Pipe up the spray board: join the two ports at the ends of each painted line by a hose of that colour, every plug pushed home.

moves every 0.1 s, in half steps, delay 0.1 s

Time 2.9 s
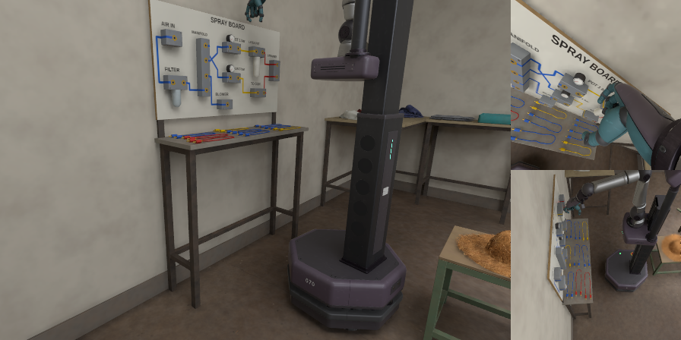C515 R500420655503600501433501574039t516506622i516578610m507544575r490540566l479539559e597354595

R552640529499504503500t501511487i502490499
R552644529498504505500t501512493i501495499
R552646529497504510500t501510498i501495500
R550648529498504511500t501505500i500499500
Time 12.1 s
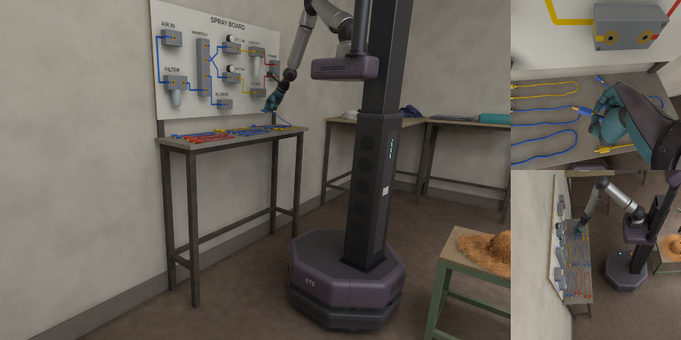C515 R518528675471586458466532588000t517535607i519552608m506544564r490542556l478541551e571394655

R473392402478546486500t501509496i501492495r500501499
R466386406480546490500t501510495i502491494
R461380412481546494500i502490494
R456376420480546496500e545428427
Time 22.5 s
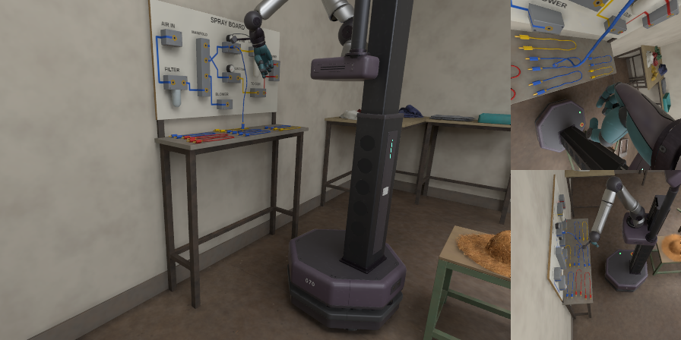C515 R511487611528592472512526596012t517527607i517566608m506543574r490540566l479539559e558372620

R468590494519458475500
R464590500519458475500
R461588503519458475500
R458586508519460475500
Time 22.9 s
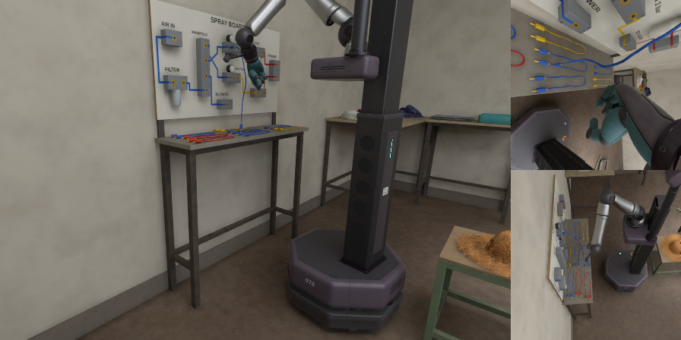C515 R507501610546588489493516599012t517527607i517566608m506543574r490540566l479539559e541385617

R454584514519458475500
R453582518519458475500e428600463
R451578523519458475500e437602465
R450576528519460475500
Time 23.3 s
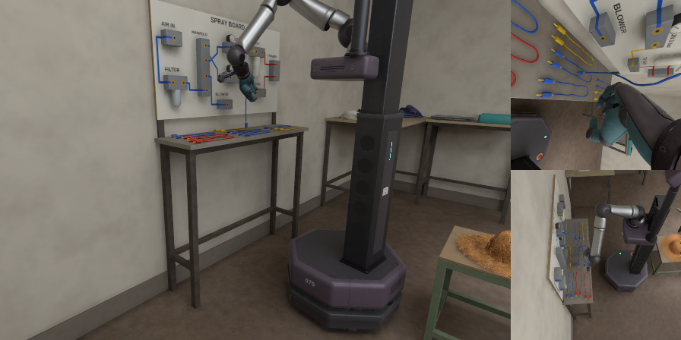C515 R500515612558581509473509596012t517527607i517566608m506543574r490540566l479539559e528400611

R448574535519460475500
R447570537517458475500
R447568543517458475500
R449562547517458475500
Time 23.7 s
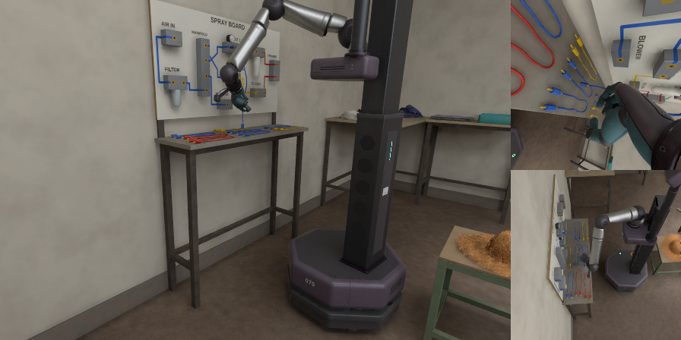C515 R492526618565570530454505588012t517527607i517566608m506543574r490540566l479539559e520416605

R453556548517460477500
R459546548517462477500
R469536545514466480500
R479524539512474485500
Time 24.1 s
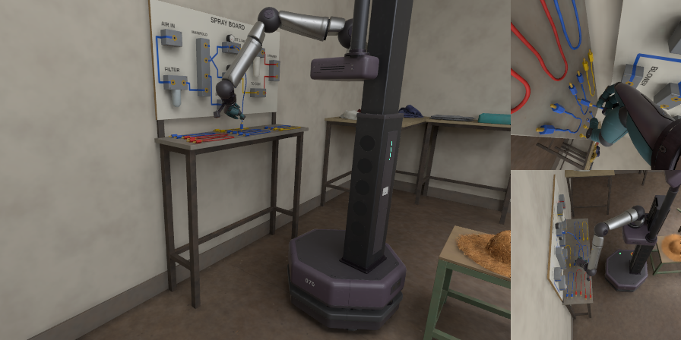C515 R484535626565557550436505577012t517527607i517566608m506543574r490540566l479539559e516429600

R489514525508482491500
Re499514504
hold
hold
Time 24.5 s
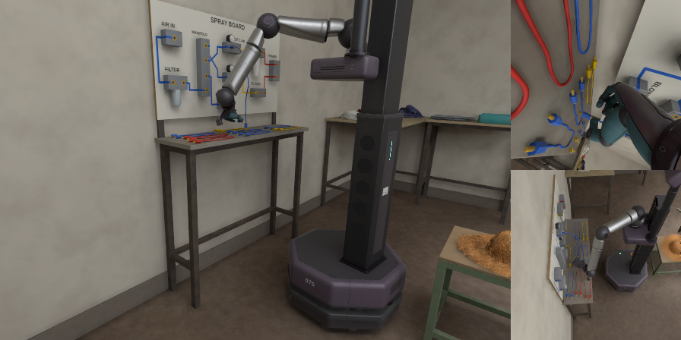C515 R481538631563550560428506569012t517527607i517566608m506543574r490540566l479539559e515434599

hold
hold
hold
hold
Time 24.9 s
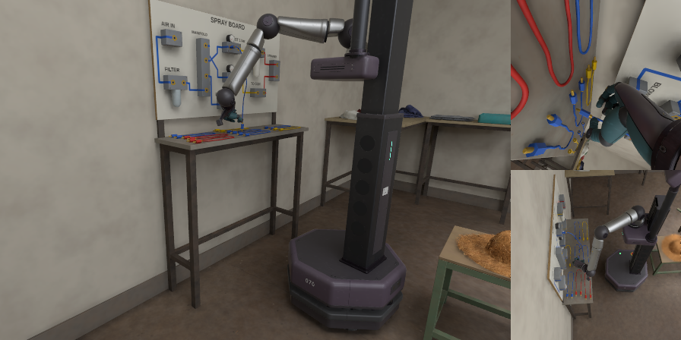C515 R481538631562549561428506569012t517527607i517566608m506543574r490540566l479539559e515434600

hold
hold
hold
hold
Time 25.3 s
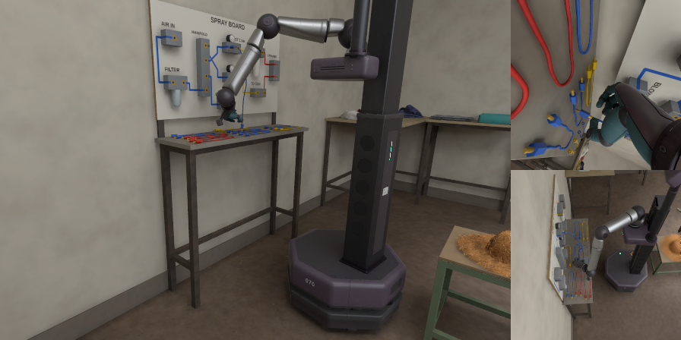C515 R481538631562549561428506569012t517527607i517566608m506543574r490540566l479539559e515434600

hold
hold
hold
hold
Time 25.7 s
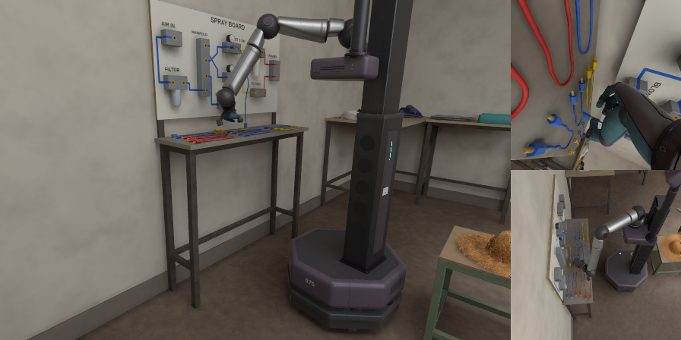C515 R481538631562549561428506569012t517527607i517566608m506543574r490540566l479539559e515434600

hold
hold
hold
hold
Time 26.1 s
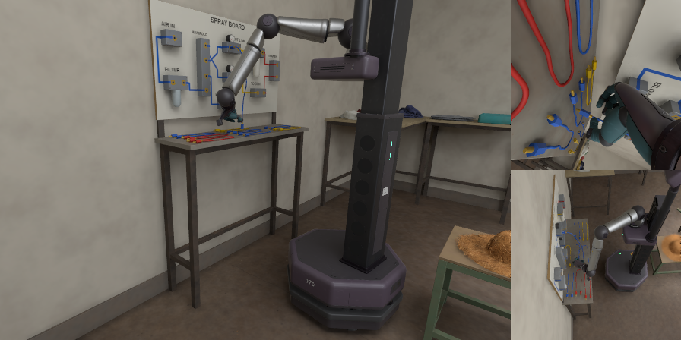C515 R481538631562549561428506569012t517527607i517566608m506543574r490540566l479539559e515434600

hold
hold
hold
hold
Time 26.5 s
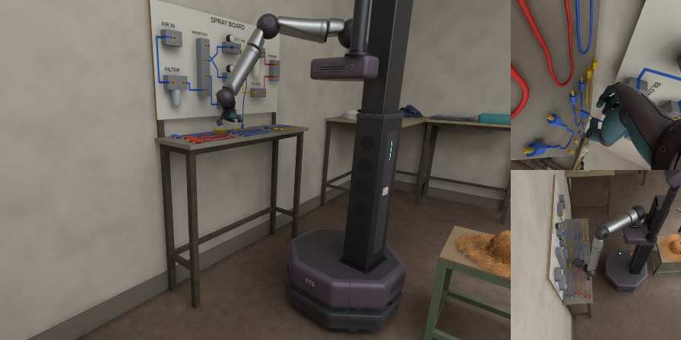C515 R481538631562549561428506569012t517527607i517566608m506543574r490540566l479539559e515434600

hold
hold
hold
hold
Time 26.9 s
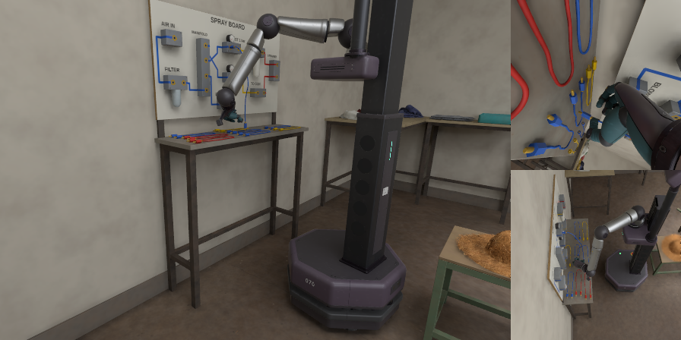C515 R481538631562549561428506569012t517527607i517566608m506543574r490540566l479539559e515434600

hold
hold
hold
hold
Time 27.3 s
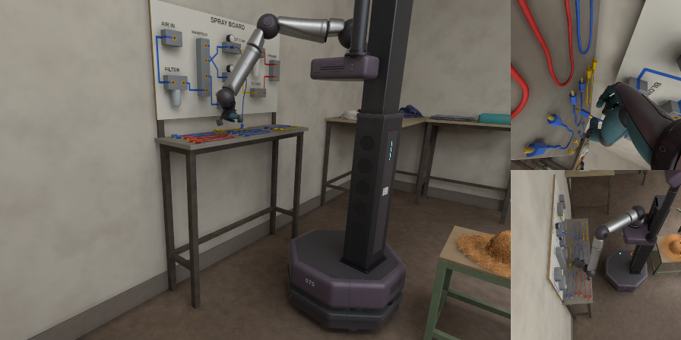C515 R481538631562549561428506569012t517527607i517566608m506543574r490540566l479539559e515434600

hold
hold
hold
hold
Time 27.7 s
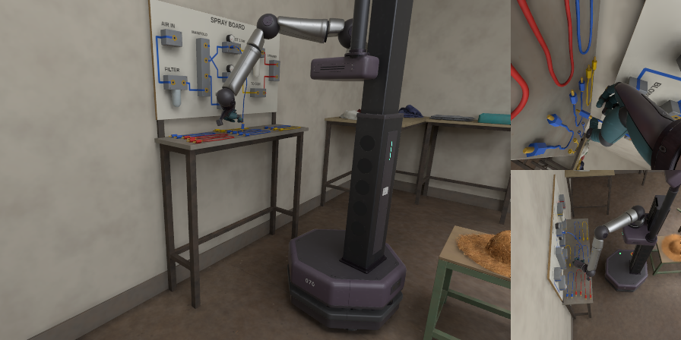C515 R481538631562549561428506569012t517527607i517566608m506543574r490540566l479539559e515434600

hold
hold
hold
hold
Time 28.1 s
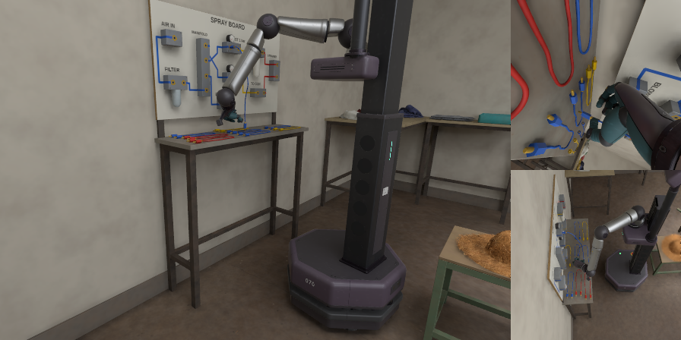C515 R481538631562549561428506569012t517527607i517566608m506543574r490540566l479539559e515434600

hold
hold
hold
hold
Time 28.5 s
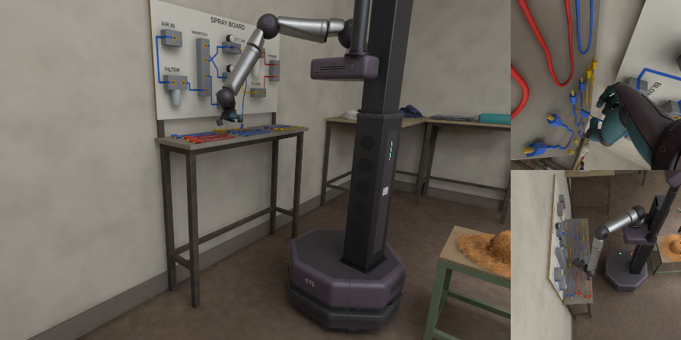C515 R481538631562549561428506569012t517527607i517566608m506543574r490540566l479539559e515434600

hold
hold
hold
hold
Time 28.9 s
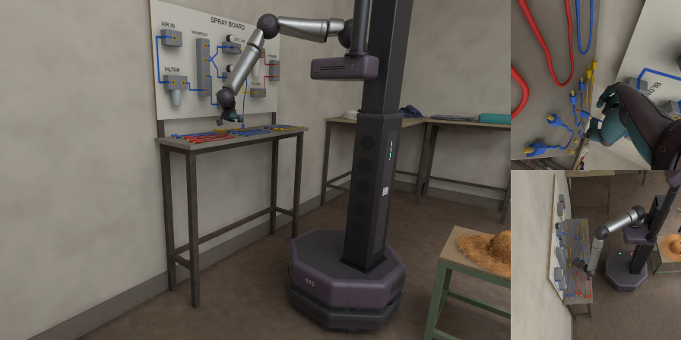C515 R481538631562549561428506569012t517527607i517566608m506543574r490540566l479539559e515434600

hold
hold
hold
hold
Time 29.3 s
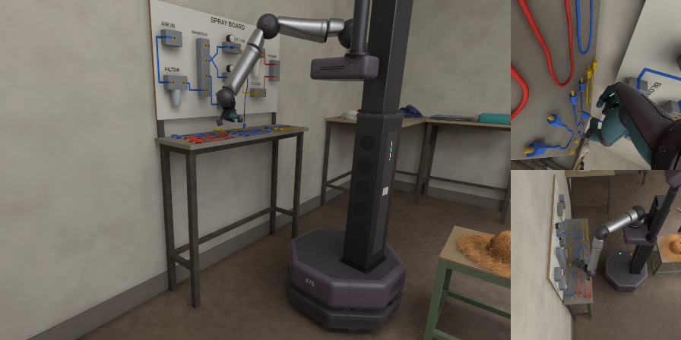C515 R481538631562549561428506569012t517527607i517566608m506543574r490540566l479539559e515434600

hold
hold
hold
hold
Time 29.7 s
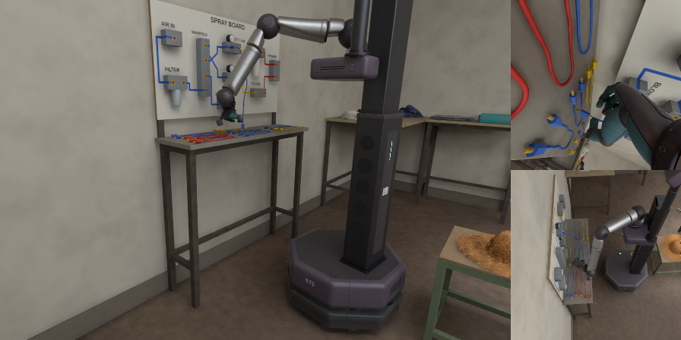C515 R481538631562549561428506569012t517527607i517566608m506543574r490540566l479539559e515434600

hold
hold
hold
hold
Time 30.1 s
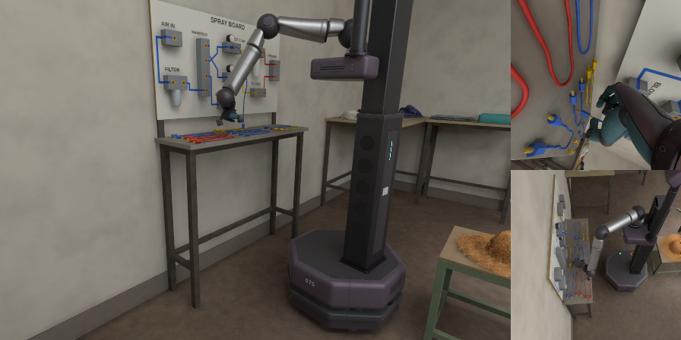C515 R481538631562549561428506569012t517527607i517566608m506543574r490540566l479539559e515434600

hold
R515502518508502499500
R528506537516502497500
R537508553522502497500
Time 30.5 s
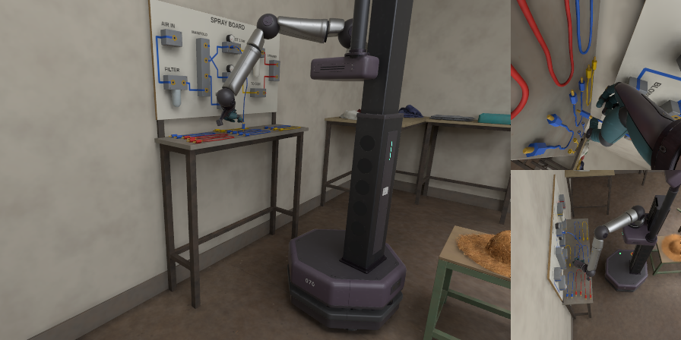C515 R481538632562549561428505569012t517527607i517566608m506543574r490540566l479539559e515434599

R541508558524502496500
R538506548
R532504538510502499500
R526502525
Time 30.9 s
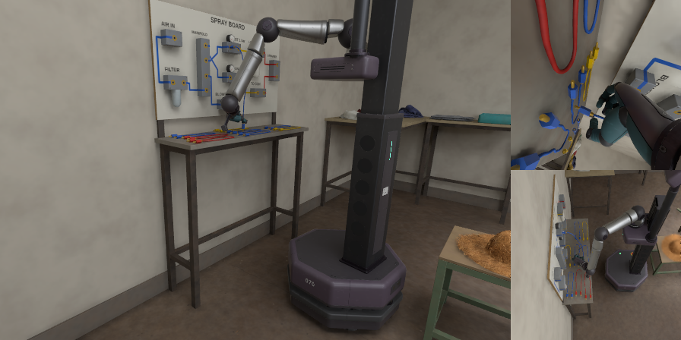C515 R486539640564540566429499570012t517527607i517566608m506543574r490540566l479539559e515438599

R518502517
hold
hold
hold
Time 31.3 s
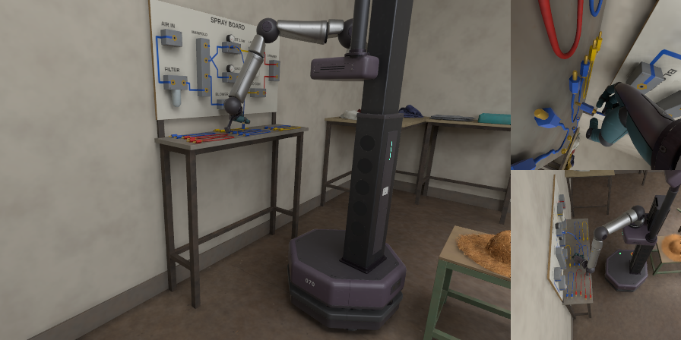C515 R489540643564539566429498570012t517527607i517566608m506543574r490540566l479539559e515438601

hold
Rt500504500i500495500
hold
Rt500504500i500495500
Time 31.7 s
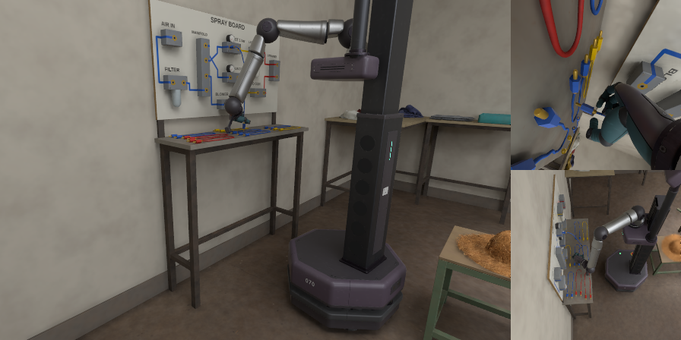C515 R490540644564539566429498570011t517528607i517565608m506543574r490540566l479539559e515438601

Ri500495500
Rt500502500i500495500
Rt500502500i500495500
Rt500503500i500495500
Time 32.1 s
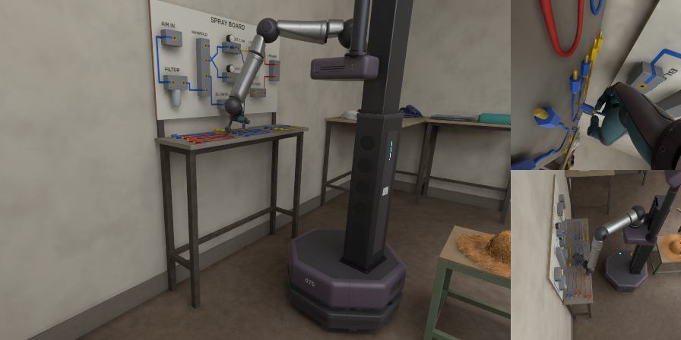C515 R490540644564539566429498570004t517532607i518559608m506543574r490540566l479539559e515438601

Rt501503500i501495500
Rt501503500i501495500
Rt500499499i500499499
Rt500503498i500496498m500500499r500500499
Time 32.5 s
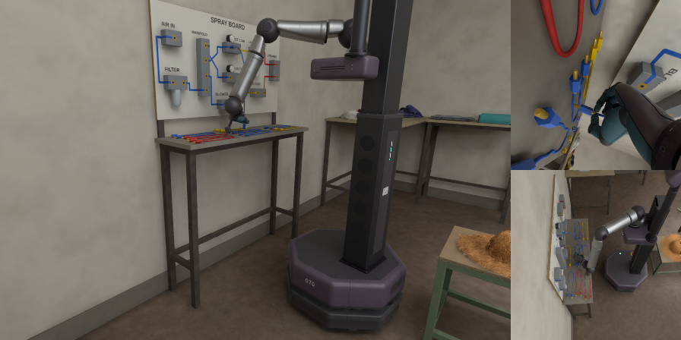C515 R490540644564539566429498570000t518535607i519554608m506543574r490540566l479539559e515438601

Rt500507496i501492495m500500497r500500497l500500497
Rt501510495i502490494l501500497
R503496501m500500497r500500497
R503492501t501510495i502491495m500500497r500500497l501501498
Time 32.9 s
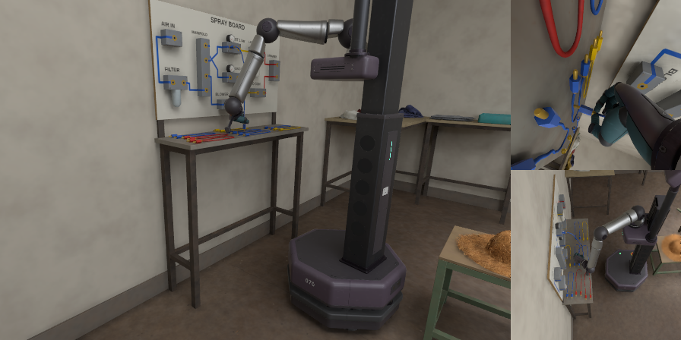C515 R490540644564539566429498570000t518536606i519552608m507543572r490540564l479539557e515438601

R503482501m500500497l501501498
R504472501m500500497r500500497l500500498
R504462501m500500497r500500497l500500498e503470509
R504456501
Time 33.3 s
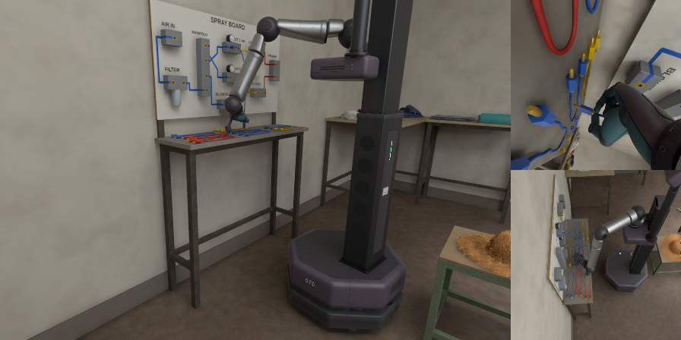C515 R490538644564539566429498570000t517536606i519552608m507543568r490540561l479540555e515436601

R504466501m500500497r500501498l500501498
hold
hold
R502496499m500501498r500501498l500501499
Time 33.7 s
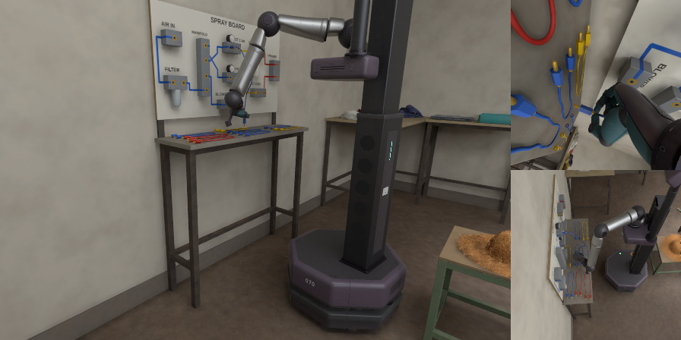C515 R490533644564539566429498570000t517536606i519552608m507543565r490541558l479541552e516431602

hold
hold
R504484499500506506500m500501500r499502499
R503468497498512513500
R504448494495522523500
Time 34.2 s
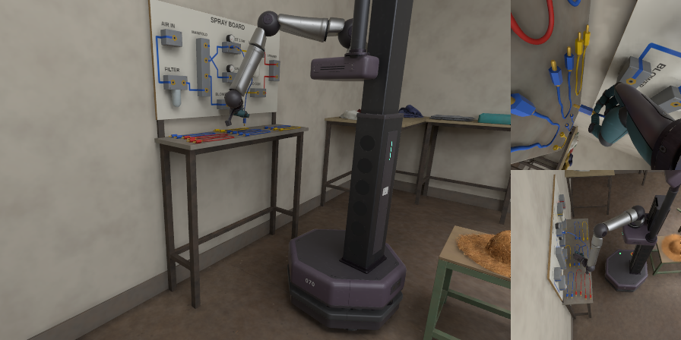C515 R490532644564539566429498571000t517536606i519552608m507544563r490542556l478542551e516431602

R506432492493528530500
R506418487491534535500
R507408483491536537500
R506404481492536539500e534412524
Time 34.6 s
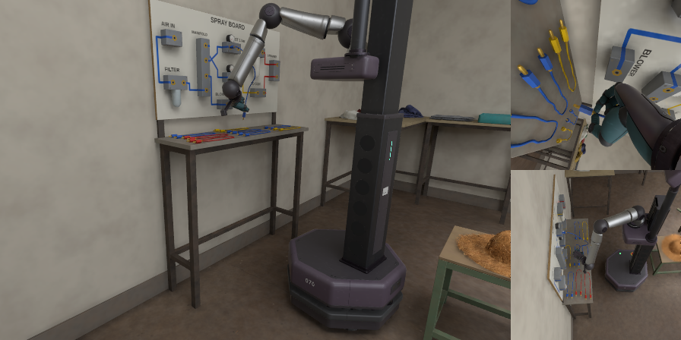C515 R490524642566551556440491579000t517536606i519552608m507545563r490543556l478542551e518421604

R505402477492536539500
R505400477492538539500
R502400476490538539500
R502400474490538539500
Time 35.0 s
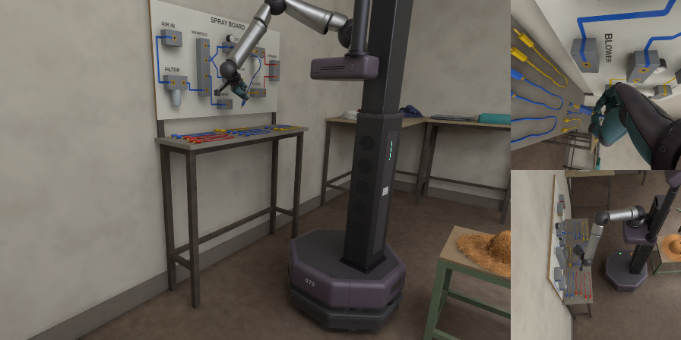C515 R491511639564565542457485589000t517536606i519552608m507545563r490543556l478542551e524407608

R499402473490538539500e549424513
R498402471492538539500e548430511
R496402470491538537500
R495404468491536537500
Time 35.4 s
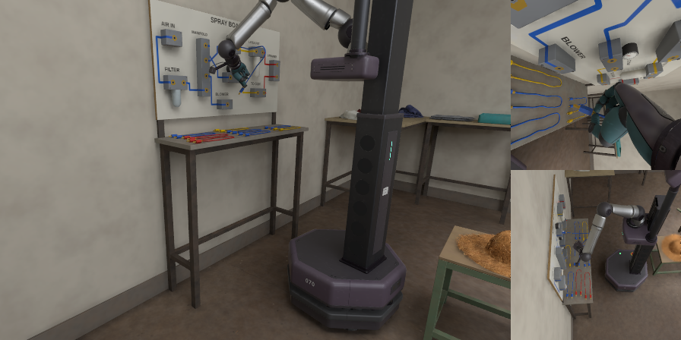C515 R490497634555579526479482596000t517536606i519552608m507545563r490543556l478542551e531394610

R493404467491536537500
R490406465492536539500
R488406464490538539500
R485408463490538539500
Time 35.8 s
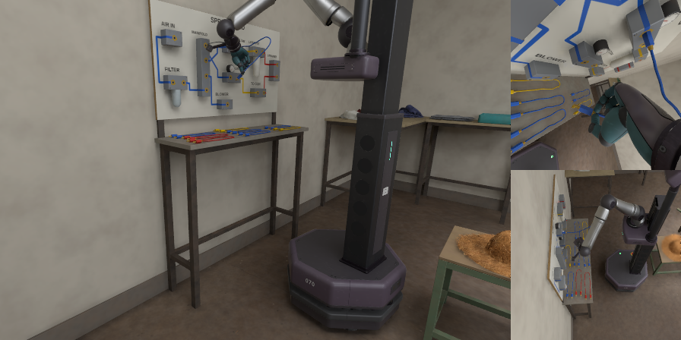C515 R488482629541590513502485599000t517536606i519552608m507545563r490543556l478542551e539384609

R480410460490536539500e543458496
R475412458490536539500
R471416457492536539500
R459426455492538539500
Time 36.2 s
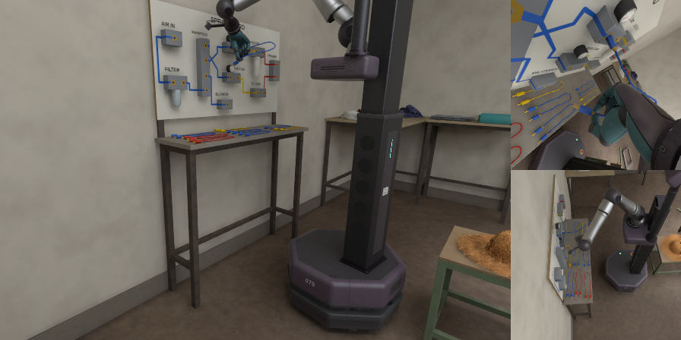C515 R484467621520598500527494596000t517536606i519552608m507545563r490543556l478542551e546376608

R448438452492536539500
R436466454490536539500
R428492461490536539500
R426524475490538539500
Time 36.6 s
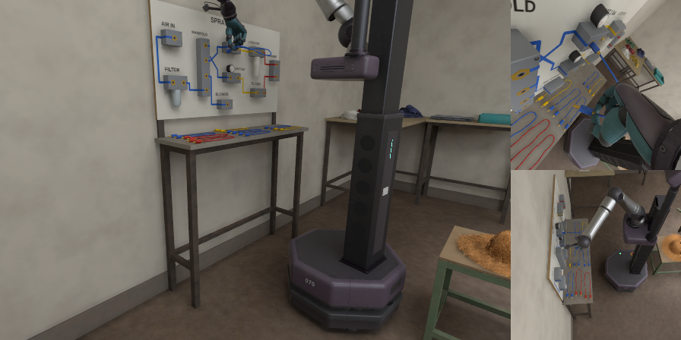C515 R475457614498600494546506589000t517536606i519552608m507545563r490543556l478542551e548374606

R428546489490538539500
R439556502490536537500e471532514
R450558509491534537500e479526518
R462548513494528532500
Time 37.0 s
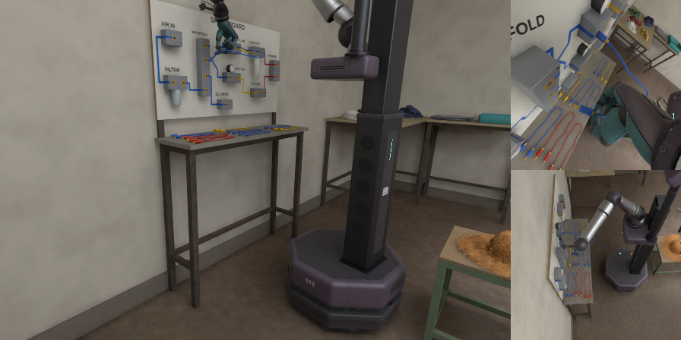C515 R463462611477597492560521577000t517536606i519552608m507545563r490543556l478542551e543379606

R473538514496522525500
R484522510497514516500
R494512506
hold
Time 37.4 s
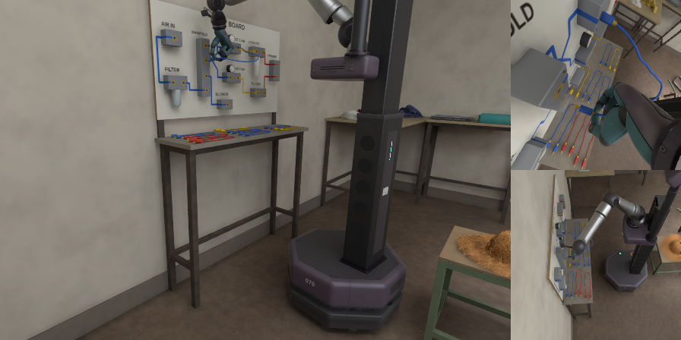C515 R456469613462592493566532568000t517536606i519552608m507545563r490543556l478542551e541381608

hold
hold
R499496509
R493494517501500502500
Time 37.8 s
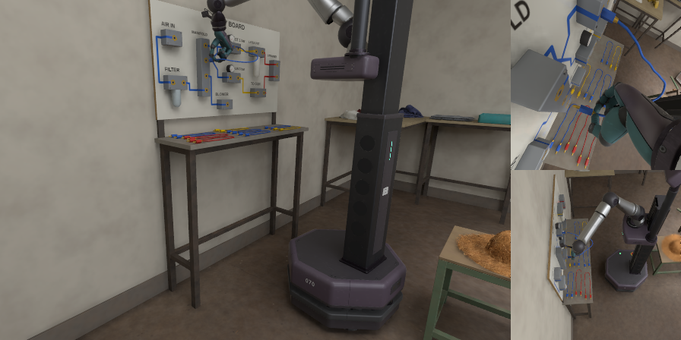C515 R456470613460591493566534567000t517536606i519552608m507545563r490543556l478542551e541381608

R491496522
R489496518
R490498514
R491498511
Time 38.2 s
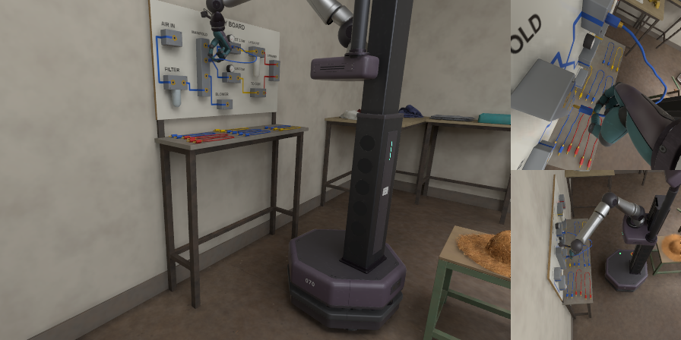C515 R454469616460591493566534567000t517536606i519552608m507545563r490543556l478542551e541382609

R492498509
R492498509
R494498508
R494498508
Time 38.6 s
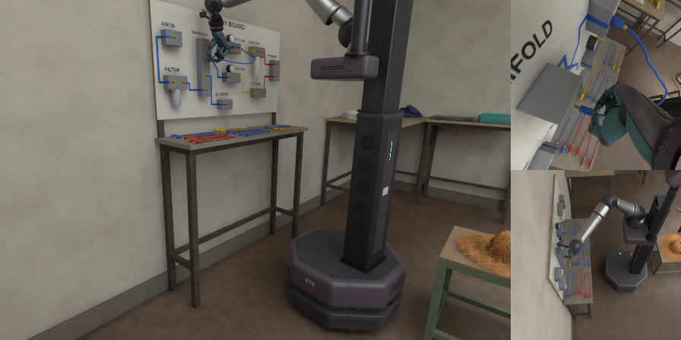C515 R452469618460591493566534567000t517536606i519552608m507545563r490543556l478542551e539383609

hold
R496498506
hold
hold
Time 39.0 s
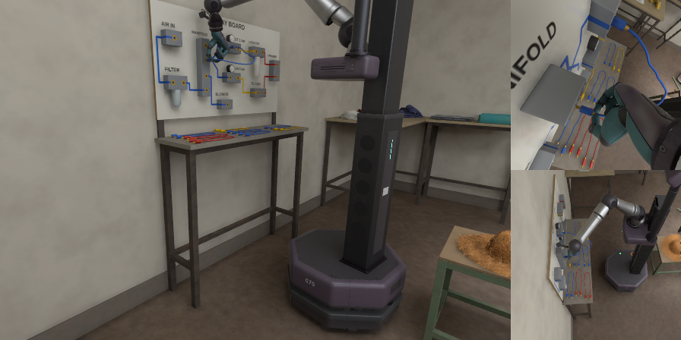C515 R452469618460591493566534567000t517536606i519552608m507545563r490543556l478542551e539384609

hold
hold
R497498503504514505500t502513493i502489493
R494498506508526510500t503519489i504483488m500500501r500500501
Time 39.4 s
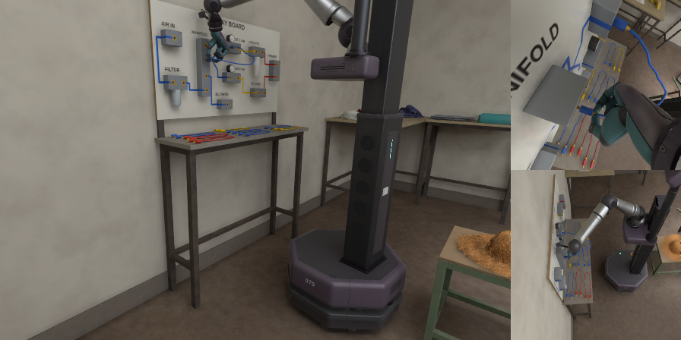C515 R451469618460591493566534567000t517536606i519552608m507545563r490543556l478542551e539384609

R489498510508524510500t504522486i505481485
R486498515504516507500i504480485m499500500
R486496522m500500499r500500499
R485496524
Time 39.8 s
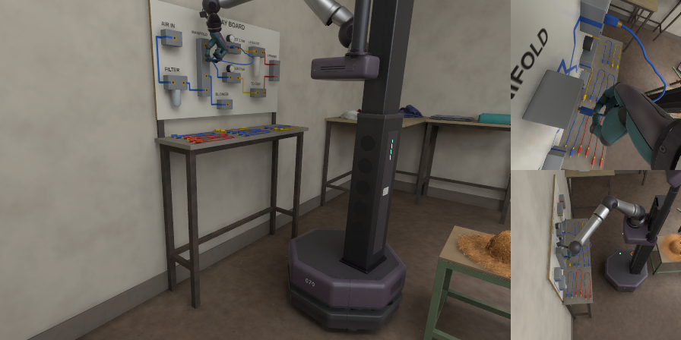C515 R450470619456590501571535561000t515537606i519552608m506545564r490543557l478542551e537385607

R482494527i505480484
R484496527
R485496524
hold
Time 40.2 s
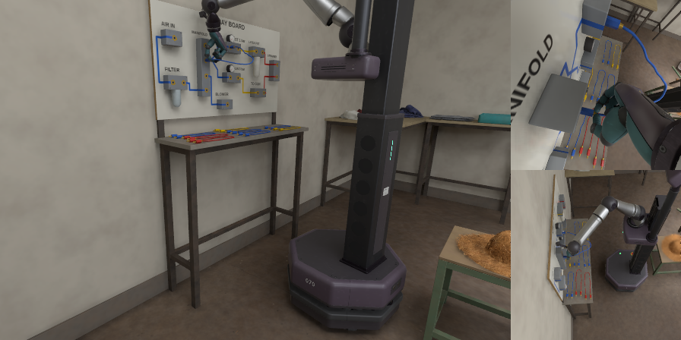C515 R449469620456590501572535560000t514537607i519553608m507545563r490543556l478542551e536386608

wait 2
R493500511
R500502500
R503504497
R503504497
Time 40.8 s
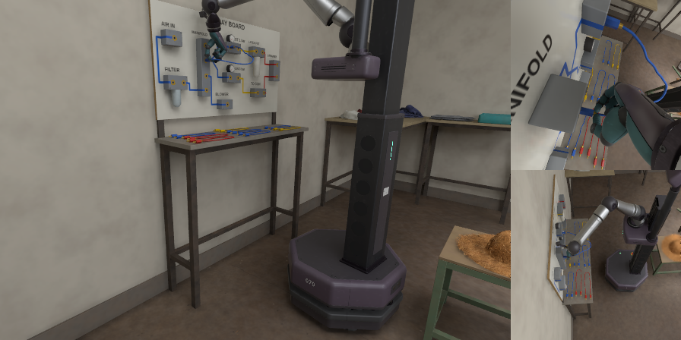C515 R449469620456590501572535560000t514537607i519553608m507545563r490543556l478542551e537386607

R501502502
R496502508
R492500513e491516510
R489500518e489518512
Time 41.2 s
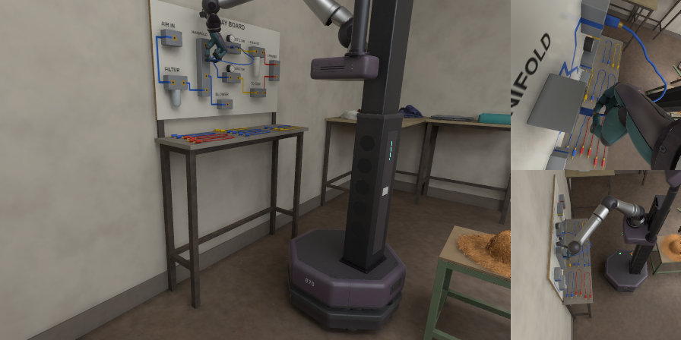C515 R449470620455589502572535560000t515537607i519552608m507545563r490543556l478542551e537385607

R486500522
R483498525
R483498525
hold
